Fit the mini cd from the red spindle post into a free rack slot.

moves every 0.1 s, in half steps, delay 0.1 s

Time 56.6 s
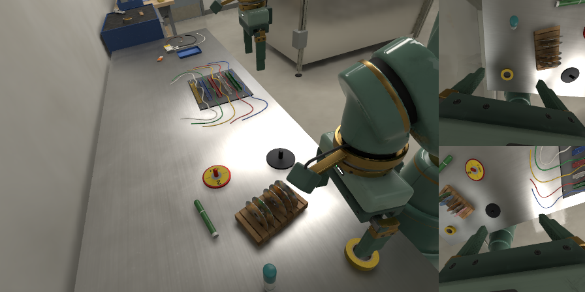C543 R516570405500600501485499599110e567523456 L536589296500600501485499599110e598556266

hold
L500498509
L498498523e489488501
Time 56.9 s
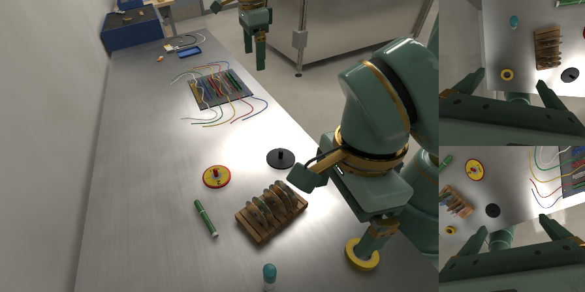C543 R516570405500600501485499599110e567523456 L536589296500600501485499599110e598556266

R503498501 L494500550e480484514
R503498501 L491500576e473490540
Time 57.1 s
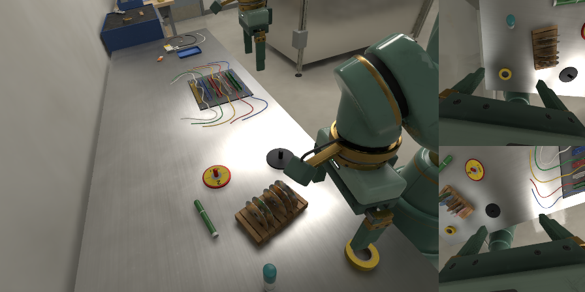C543 R516570405500600501485499599110e567523455 L536589299500600501485499599110e597555267

L489498581e474496551
L493498566e479498544
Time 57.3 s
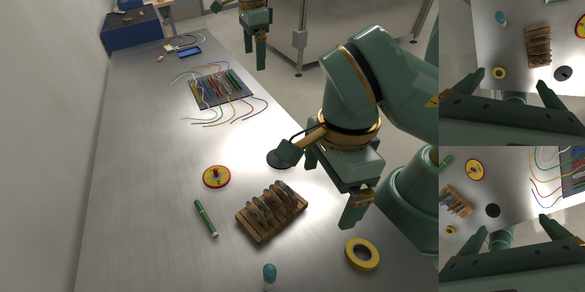C543 R516570405500600501485499599110e567523456 L534589308501600501485499599110e594554271

L495498540
L499498516
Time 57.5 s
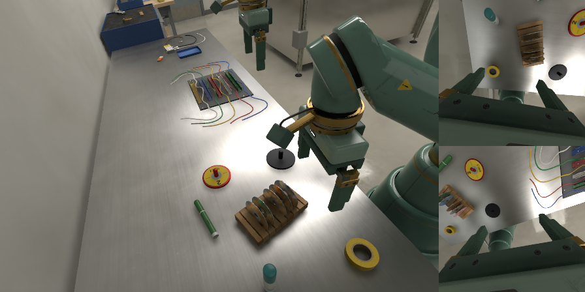C543 R516570406500600501485499599110e567523456 L533589315501600501485499599110e592554276

hold
hold
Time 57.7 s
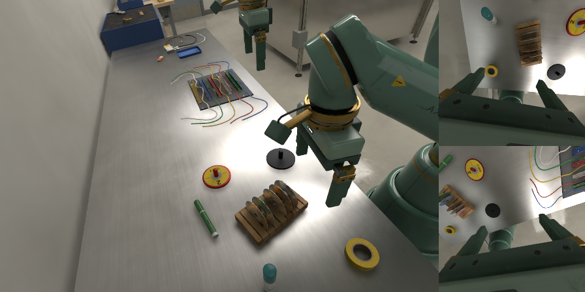C543 R516570405500600501485499599110e567523456 L533589315501600501485499599110e591553277

hold
R500498500
hold
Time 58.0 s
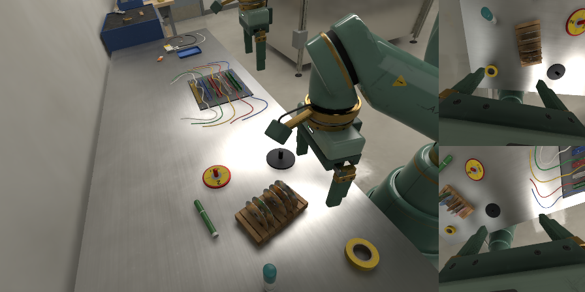C543 R516570405500600501485499599110e567523456 L533589315500600501485499599110e591553277

hold
Re498504501 Le496506496
Re496508502 Le492508493
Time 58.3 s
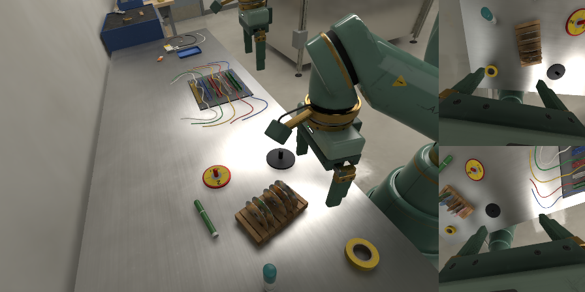C543 R516570405500600501485499599110e567523456 L533589315500600501485499599110e591553277

R501498502e496510502 L500498500e490508489
Re496508502 Le488506490
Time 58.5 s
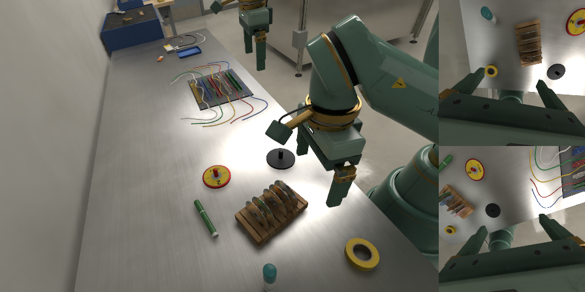C543 R516570405500600501485499599110e567524456 L533589316500600501485499599110e590555276

Re495510503 L502498499e488508488
R502498499e495512503 Le487508487
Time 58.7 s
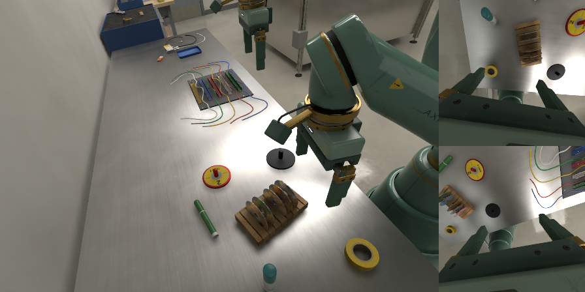C543 R516569405500600501485499599110e566525456 L533589315500600501485499599110e589555275

Re494514501 Le486508485
Re494514501 Le483506484
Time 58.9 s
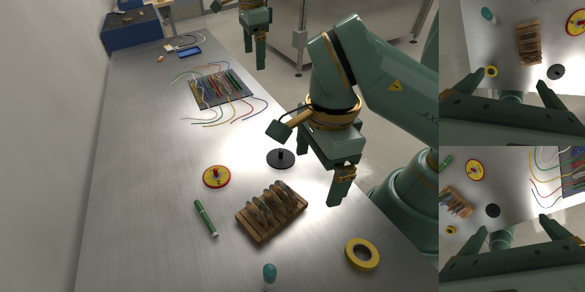C543 R516569405499600501485499599110e566526456 L533589315500600501485499599110e588556274

Re492516502 Le482506482
Re492516502 Le480506483
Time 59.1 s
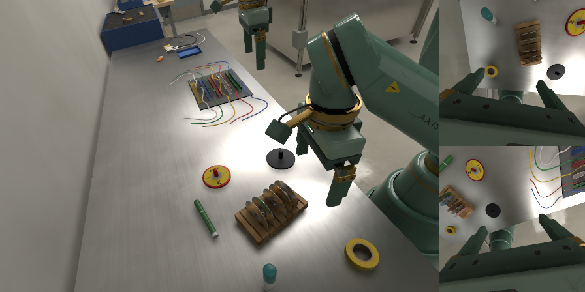C543 R516569405500600501485499599110e565528457 L533589315500600501485499599110e586557272

Re492516502 Le480506483
Re492516502 Le480504483
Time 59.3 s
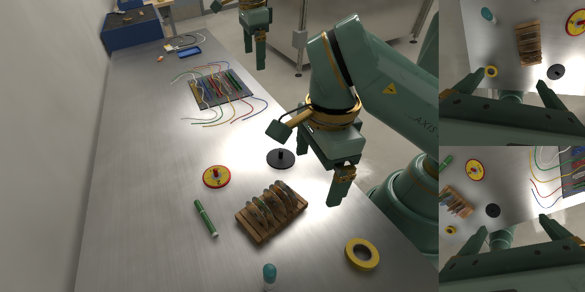C543 R516569405499600501485499599110e564530457 L533589316500600501485499599110e584558270

Re492516502 L502498499e481504485
Re494514501 Le484504486
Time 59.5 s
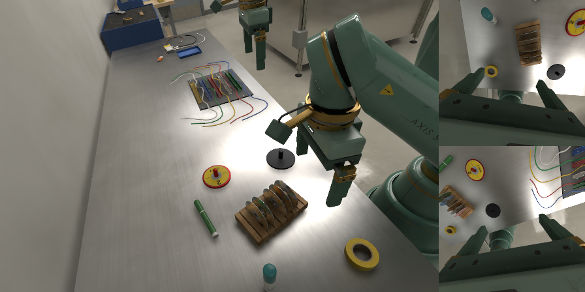C543 R516569405499600501485499599110e564531457 L533589316500600501486499599110e582559268

R501498502e494512501 Le485504487
Re494514501 Le485504487
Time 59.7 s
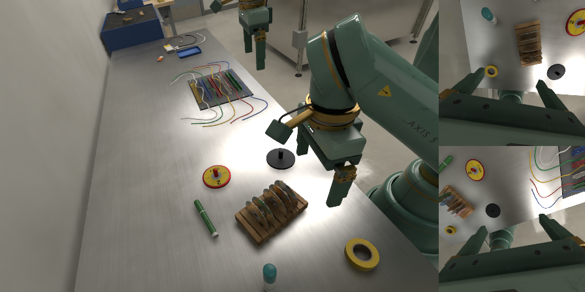C543 R516569405499600501485499599110e563533457 L533589315500600501486499599110e580559267

Re493514499 Le485504487
Re493514499 L500500500500498500500e485502487
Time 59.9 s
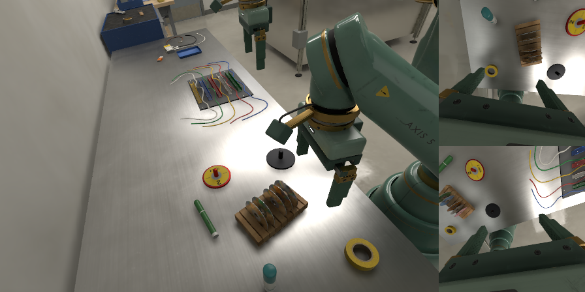C543 R516569405499600500485499599110e562535457 L533589315500600501486499599110e578560265

Re493514499 Le486504489
Re493512499 Le487504491
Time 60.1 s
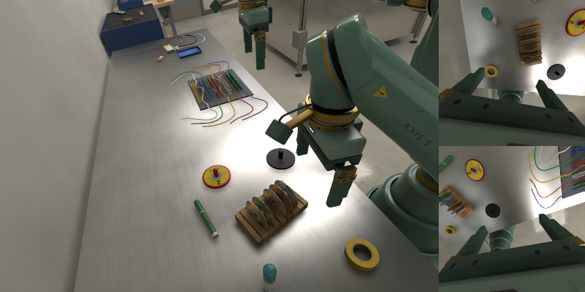C543 R516569405499600501485499599110e561536457 L533589315500600501485499599110e577560264

Re495512498 L502498499e487504491
Re495512498 L502500499e488504493
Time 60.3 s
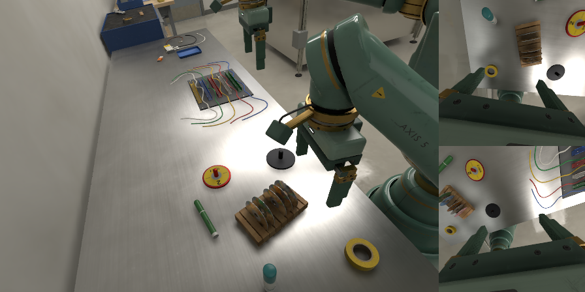C543 R516569405499600500485500599110e561538457 L533589316500600501485499599110e575560263

R502500499e495510498 Le488504495
R500500500e496508497 Le491502495
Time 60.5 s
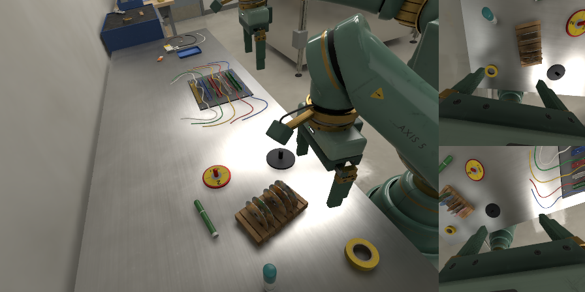C543 R516569405500600500485499599110e560539457 L533589315500600501485499599110e574561262

Re496508497 Le494502496
R502500499e496506497 Le495502498
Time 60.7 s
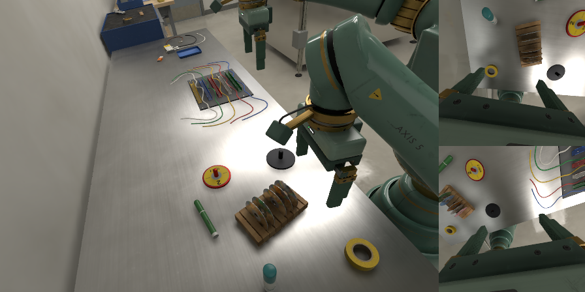C543 R516569405499600501485499599110e560540457 L533589315500600501485499599110e573561261

R502502499e497504499 L502502499e495504498
Re496504497
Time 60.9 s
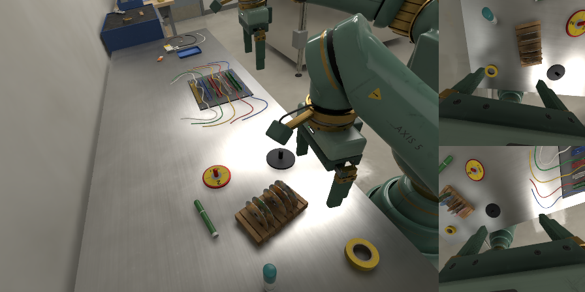C543 R516569405500600500485500599110e560540457 L533589315500600501485499599110e572561261

hold
hold
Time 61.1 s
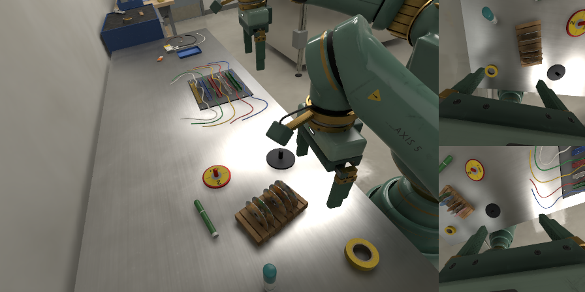C543 R516570405500600500485499599110e559541457 L533589315500600501485499599110e572562261

hold
hold
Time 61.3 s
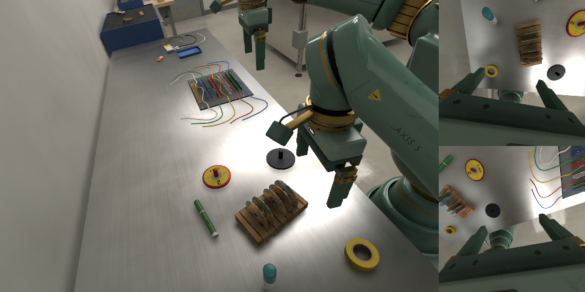C543 R516569405500600501485499599110e559541457 L533589315500600501485499599110e572562261

hold
R494510492501500502494
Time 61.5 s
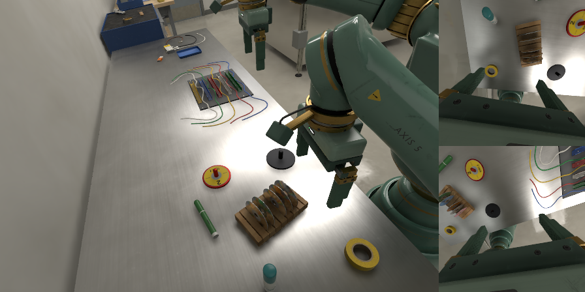C543 R516570405500600501485499599110e559541457 L533589315500600501485499599110e572562261

R485522483499498503500e490508489
R470540466498496505500e483520479 L500500500
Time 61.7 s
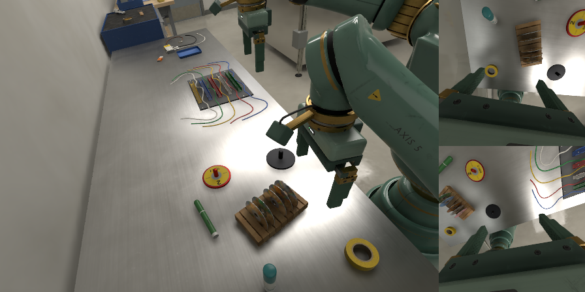C543 R515571404499600501485499599104e559541456 L533589315500600501485499599110e572562261

R459556453498494510500
R453568445496494511500
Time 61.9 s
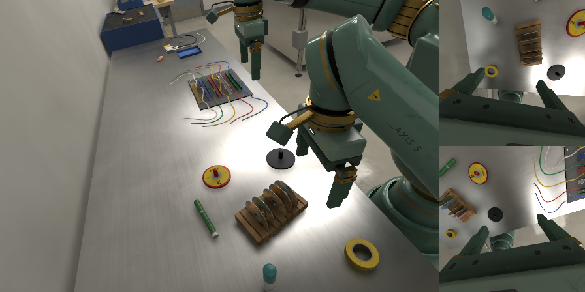C543 R511576400497600500483499599104e557543454 L533589315500600501485499599110e572562261

R449570443496494511500
R448570441497494513500
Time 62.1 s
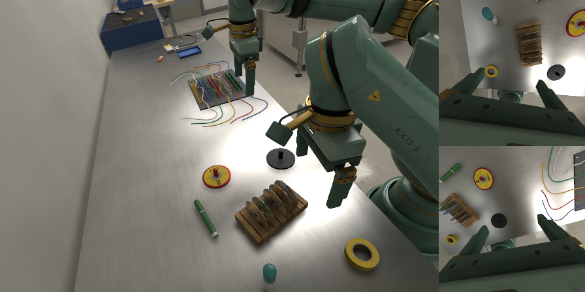C543 R506584394493600499481500598104e554549450 L533589315500600501485499599110e572562261

R448572441497494513500
R448574441495494513500e480574445
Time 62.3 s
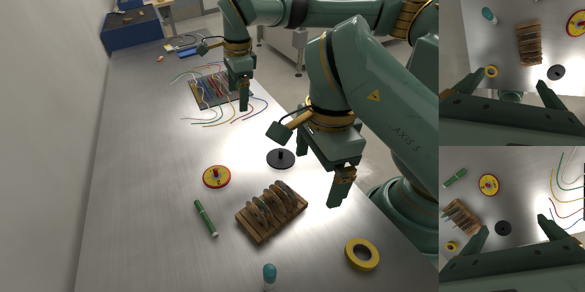C543 R500591388490599498479500598104e551554444 L533589315500600501485499599110e572562261

R448574441495496513500
R450582444497496513500
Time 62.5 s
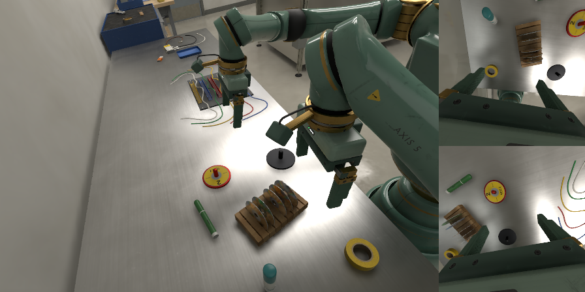C543 R495599381486599496477500597104e548561438 L533589315500600501485499599110e572562261

R453588445497494513500
R456592448496494511500
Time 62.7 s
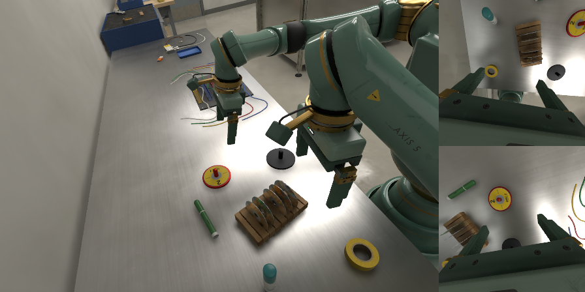C543 R489608376482598496475500597104e547568431 L533589315500600501485499599110e572562261

R459590453496496511500
R468578462498496510500
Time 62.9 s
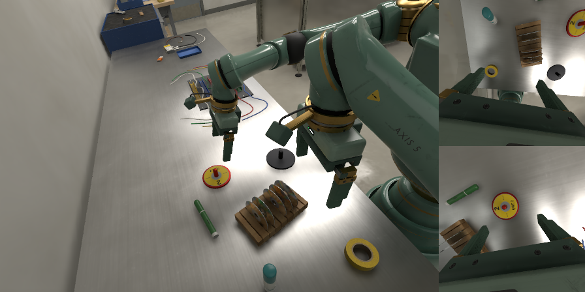C543 R485618370480598494473500596104e547574425 L533589315500600501485499599110e572562261

R477558471497498508500
R488532484498498505500
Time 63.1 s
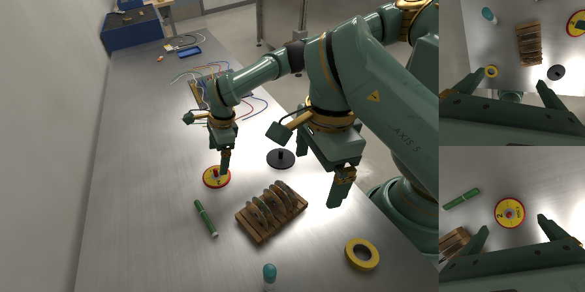C543 R481626366477597494472500596104e547578419 L533589315500600501485499599110e572562261

R496510496
hold
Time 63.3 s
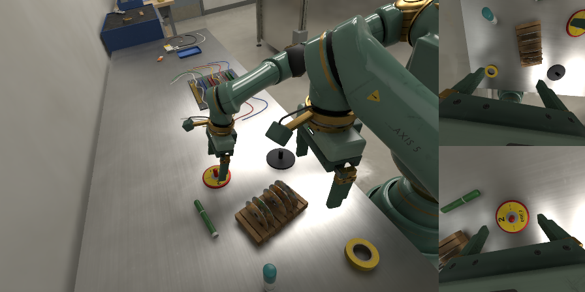C543 R480629365476597493471500596104e548580417 L533589315500600501485499599110e572562261

hold
hold
